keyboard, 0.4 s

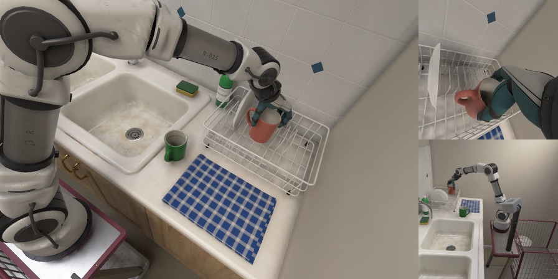R 248 438 465, 0 100 1, 95 0 32, 70, tips 14 4 125, 21 89 125, 4 90 125, -13 84 121. Camera 823, 11 76 64, 99 -14 0

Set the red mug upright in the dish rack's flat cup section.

> d2 w1 x15
